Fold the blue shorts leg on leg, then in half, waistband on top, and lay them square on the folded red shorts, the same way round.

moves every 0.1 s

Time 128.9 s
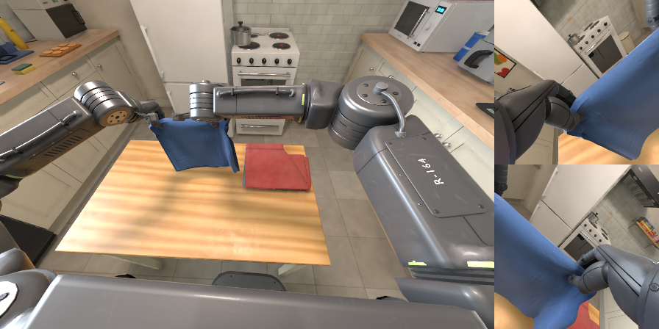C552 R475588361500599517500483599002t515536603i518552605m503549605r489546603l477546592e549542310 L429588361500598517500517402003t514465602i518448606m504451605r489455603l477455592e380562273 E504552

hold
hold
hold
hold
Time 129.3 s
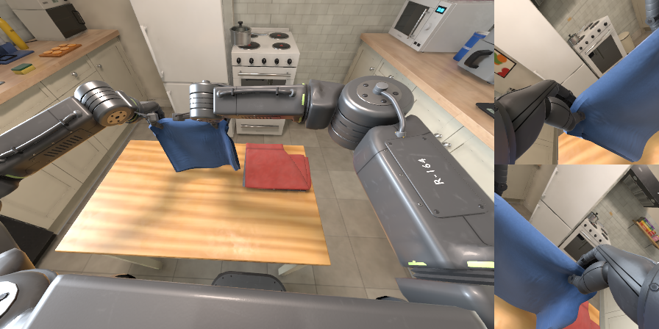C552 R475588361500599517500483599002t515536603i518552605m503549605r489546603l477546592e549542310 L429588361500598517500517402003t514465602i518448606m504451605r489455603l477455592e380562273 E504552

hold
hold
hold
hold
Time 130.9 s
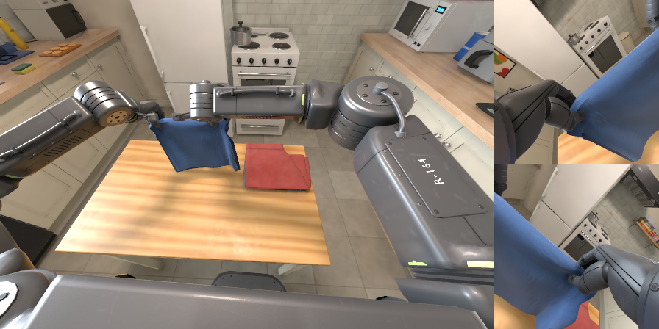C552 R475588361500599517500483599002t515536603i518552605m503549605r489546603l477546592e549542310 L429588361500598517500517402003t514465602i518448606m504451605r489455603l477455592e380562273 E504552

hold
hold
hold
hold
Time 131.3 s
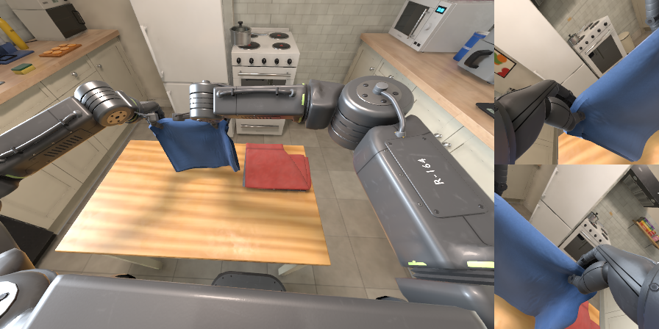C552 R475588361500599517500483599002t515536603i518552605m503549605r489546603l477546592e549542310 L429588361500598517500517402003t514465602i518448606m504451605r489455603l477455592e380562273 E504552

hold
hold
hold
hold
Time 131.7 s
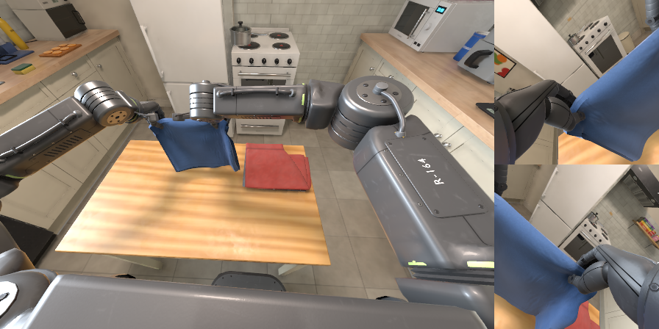C552 R475588361500599517500483599002t515536603i518552605m503549605r489546603l477546592e549542310 L429588361500598517500517402003t514465602i518448606m504451605r489455603l477455592e380562273 E504552

hold
hold
R505498501501500500500 L505498501
R510498503e505496500 L510498503501500500500
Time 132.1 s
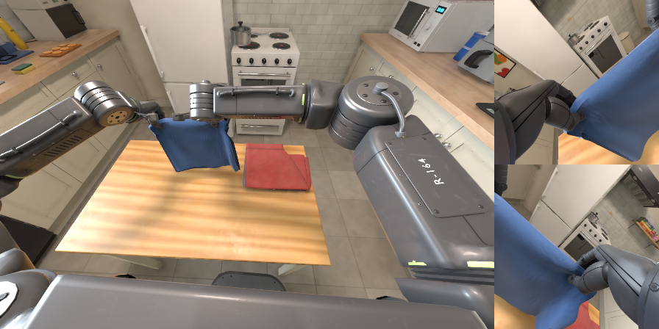C552 R475588361500599517500483599002t515536603i518552605m503549605r489546603l477546592e550542310 L429588361500598517500517402003t514465602i518448606m504451605r489455603l477455592e380562274 E504552

R515498505502501500500e509491499 L515498506502500500500
R517498506502501500500e509490499 L517498507
R519498507503500500500e511486498 L519497508502500501500
R520498508503500500500e512484497 L520497508503500500500
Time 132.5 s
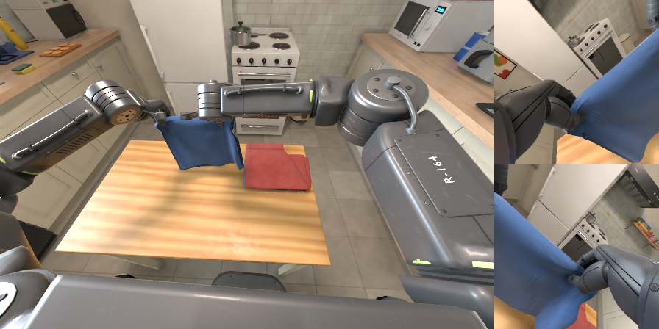C552 R480588363500598519500481598002t515536602i518552605m503549605r489546603l477546592e553539309 L433588364500598519500519402003t514465602i518448606m504451605r489455603l477455592e382564278 E504552

R522497509503500500500 L522497509
R523497510 L523498510503500500500
R526497511503501500500 L525498511503500500500i498527487m500513494
R527498512503501500500 L527498512504500500500
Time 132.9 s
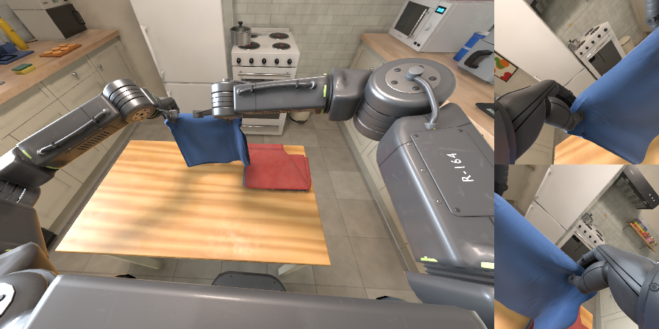C552 R487588367500597522500478597002t515537602i518552605m503549605r489546603l477546592e558536309 L440588367500598522500522402003t514465602i518448606m505451605r489455603l477455592e387567284 E504552

R529498513504501500500 L529498513504500500500l500501500
R530498514 L530498514504500500500t505464475r500503499
R531498515504500500500e520499497 L531498515504500500500i497527486
R533499516504500499500 L532498516504500500500
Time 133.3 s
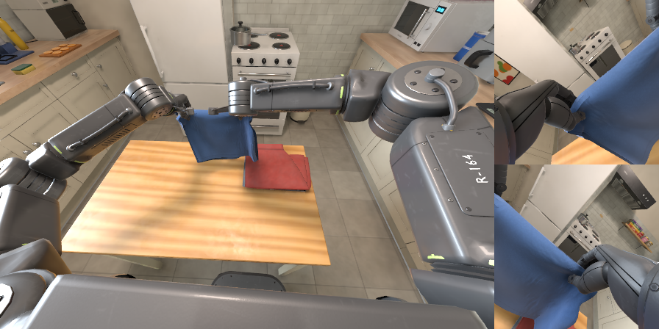C552 R496587372500597526501474597002t515537602i518552605m503549605r489546603l477546592e565536308 L449588372500597526500526403003t515465602i519449606m505451605r489455603l477456592e393570291 E504552

R535499517505500500500 L534499518505500500500i497528486
R537499518505501500500 L537499519505501500500
R539499519505501500500 L539499520505501500500
R541499520505501500500 L541500521506501500500
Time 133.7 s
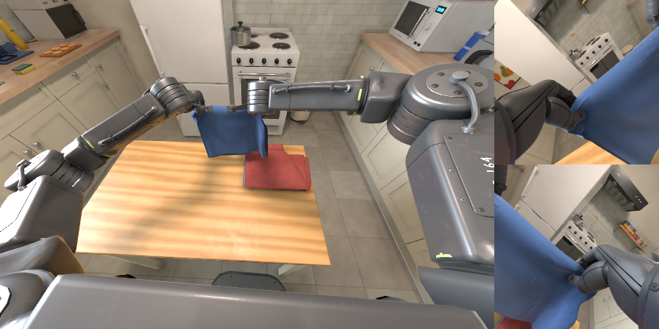C552 R507587379501595531501469595002t515537602i518552606m503550605r489546603l477546592e573537306 L461588379500595530499530405002t515465603i518448606m505451605r489455603l477456592e402572298 E504552

R543500521506501500500 L542500522506500500500
R544500522506500500500r500498499 L543500523506500500500e539502523
R544500523506500500500 L543500524506500500500
R543500523506500500500 L543500524506500500500
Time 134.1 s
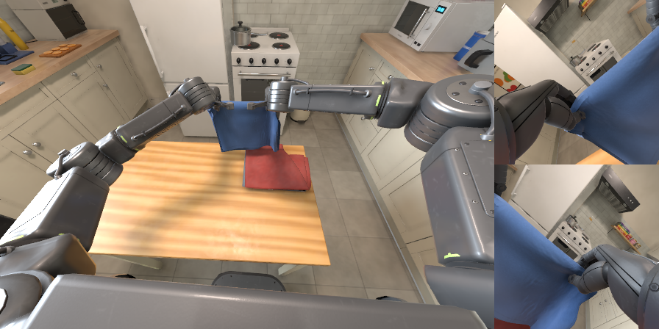C552 R519588385501593536501464593002t515537602i518552606m503550605r489545603l477546592e581539304 L472588386500594535499535406002t515465602i518448606m505451605r489455603l477456592e414574305 E504552

R541501523506501500500 L541501523506500500500
R539501523506501500500 L539501523506500500500
R536501521506501500500 L536501522506500500500
R534501520505500500500 L533501521506501500500
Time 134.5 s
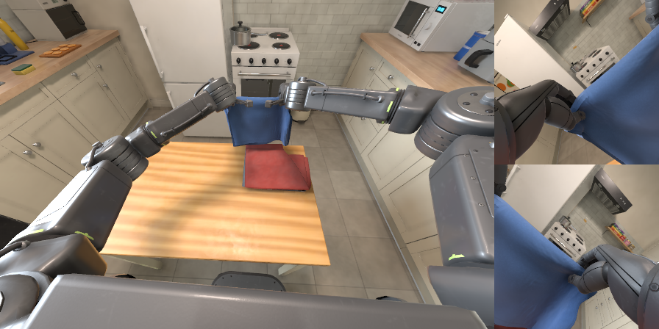C552 R533588394501591542502458591001t515537602i518552606m503550605r489545603l477546592e586543302 L487589395500591541499541409002t515464602i518448606m505451605r489455603l477456592e427574311 E504552

R530501519505500500500 L529501519506501500500
R527501518504500500500 L526502518505501500500
R523502516504501499500 L523502517504500500500
R521503515504501500500e498507502 L521503516504500499500
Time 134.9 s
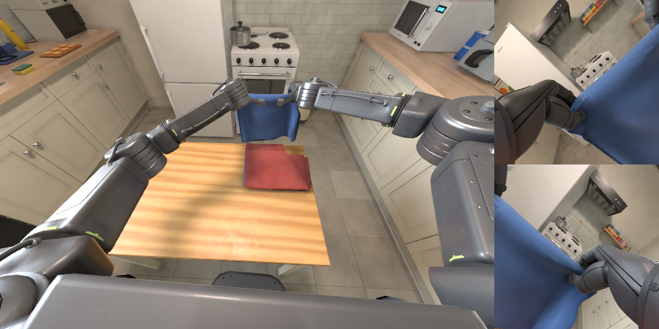C552 R543589401501589546502454589001t515537602i518552606m503550605r489545603l477546592e588545301 L496590402500589546498546411002t515464602i518448606m505451605r489455603l477456592e437574313 E504552

R519503514e496506503 L519504515504500499500
R518503514503500500500e496505502 L517504514
R517504512503500500500 L515504513503500500500r501503499
R515504512503500500500 L514504512503500500500
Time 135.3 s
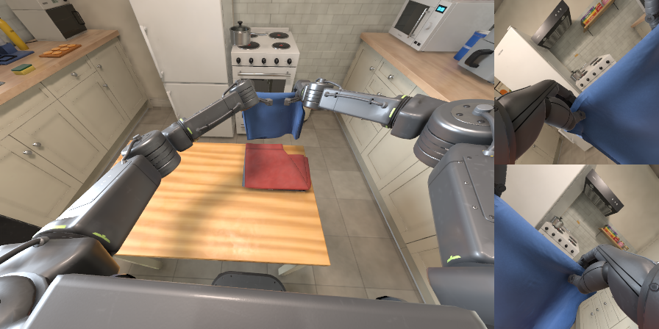C552 R549591406501587549502451587001t515537602i518552606m503550605r489545603l477546592e588547301 L502591408501587549498549413002t515464602i518448606m505450605r489455603l477456592e446573314 E504552

R514504510503501500500 L513504511503500500500
R512504509 L512504510503500500500
R510504508502501499500 L510504509
R509504508502500499500 L508504508503500500500
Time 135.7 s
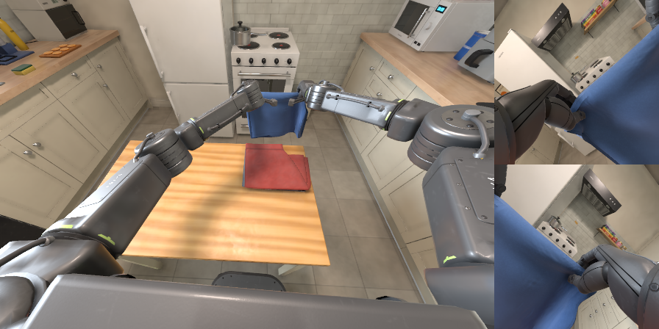C552 R553593410502586551503449586001t515537602i518552606m503550605r489545603l477546592e587550302 L507593412501586551498551414002t515464602i518448606m505450605r489455603l477456592e453572314 E504552

R508503507503500500500 L507503506
R506502506 L505503505
L503501503
Lm499514493
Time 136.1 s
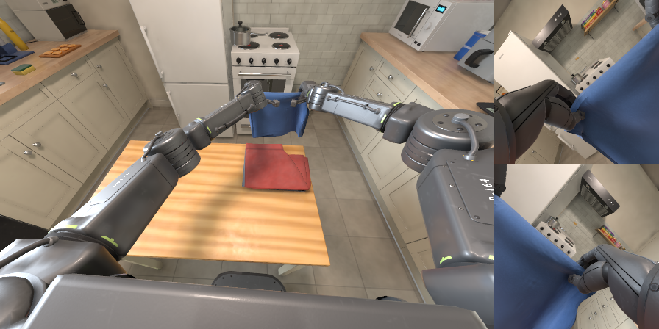C552 R556594413501585553503447585001t515537602i518552606m503550605r489545603l477546592e586552302 L509595414500585552498552415002t515464602i518448606m505450605r489455603l477456592e458571314 E504552

R500499499
hold
hold
R499498498
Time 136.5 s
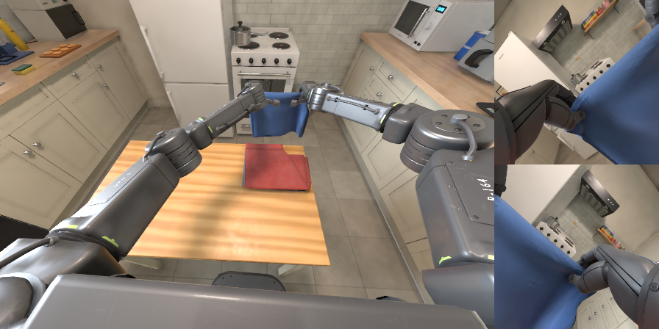C552 R556594413501585553503447585001t515537602i518552606m503550605r489545603l477546592e586552303 L509595415501585552498552415002t515464602i519448606m506450605r489455603l477456592e458571314 E504552

hold
hold
R498497497 L497498497
hold
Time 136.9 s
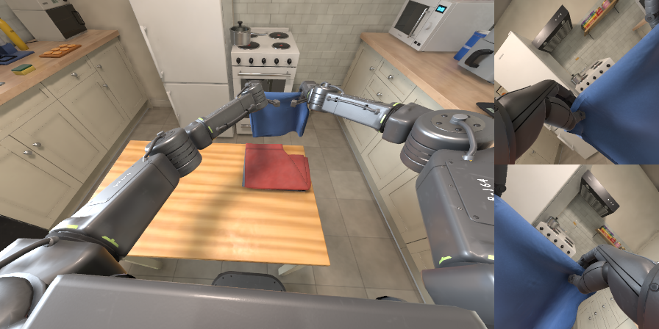C552 R556594413501585553503447585001t515537602i518552606m503550605r489545603l477546592e585552302 L509595415501585552498552415002t515464602i519448606m506450605r489455603l477456592e458571314 E504552

hold
hold
L498499498
hold
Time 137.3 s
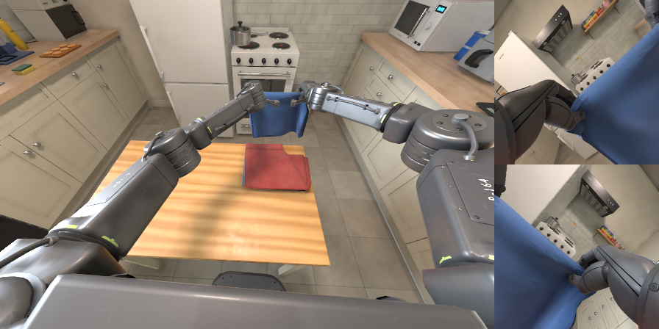C552 R555594413502585553503447585001t515537602i518552606m503550605r489545603l477546592e586552302 L509595414501585552498552415002t515464602i519448606m506450605r489455603l477456592e457571314 E504552

hold
hold
hold
hold
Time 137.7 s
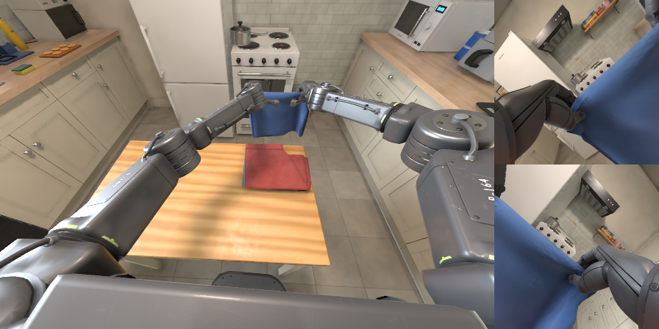C552 R555594413501585553503447585001t515537602i518552606m503550605r489545603l477546592e586552302 L509595414501585552498552415002t515464602i519448606m506450605r489455603l477456592e457571314 E504552

hold
hold
hold
hold
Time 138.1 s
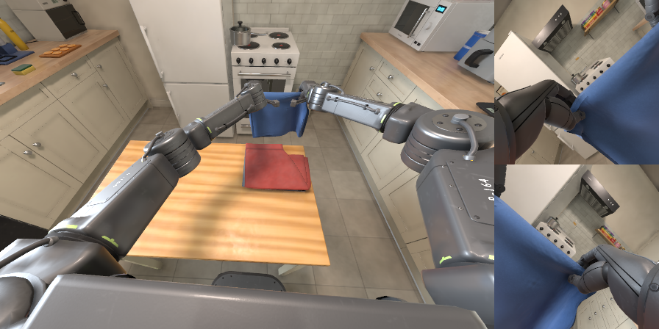C552 R555594413501585553503447585001t515537602i518552606m503550605r489545603l477546592e586552302 L509595414501585552498552415002t515464602i519448606m506450605r489455603l477456592e457571314 E504552

hold
hold
hold
hold
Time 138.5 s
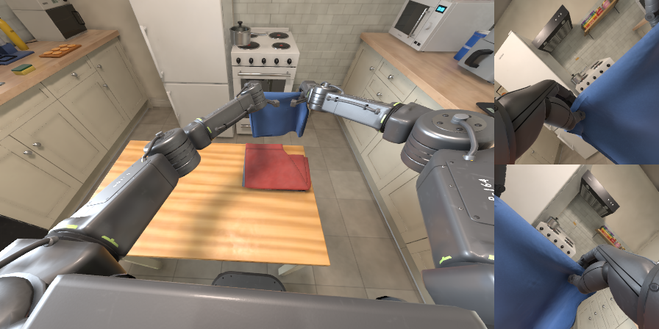C552 R555594413501585553503447585001t515537602i518552606m503550605r489545603l477546592e586552302 L509595414501585552498552415002t515464602i519448606m506450605r489455603l477456592e457571314 E504552

hold
hold
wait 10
R499502498 L499501498501500499500
R499506498 L499505498
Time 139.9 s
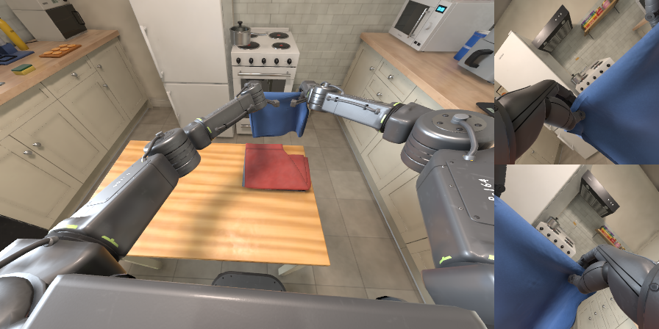C552 R555594413502585553503447585001t515537602i518552606m503550605r489545603l477546592e586552302 L509595414501585553498553415002t515464602i519448606m506450605r489455603l477456592e457571314 E504552

R499510498 L499508498
R499511498 L499510498
R499512498 L499511497
R500513498 L499511497
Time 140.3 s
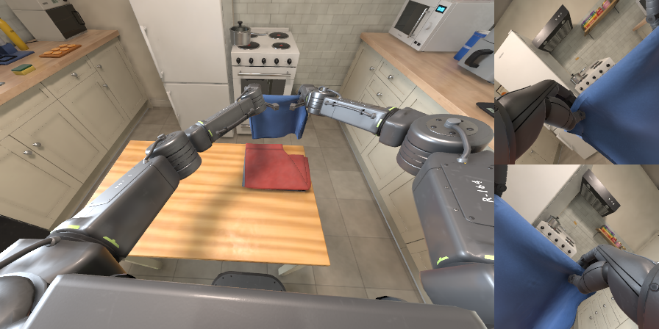C552 R555598413501585553503447585001t515537602i518552606m503550605r489545603l477546592e585554303 L509598414501585553498553415002t515464602i519448606m506450605r489455603l477456592e458573313 E504552

R500513497500500499500 L500511497501501499500
R500513497 L500511496
R500512495 L500511494
R500511493 L500511492
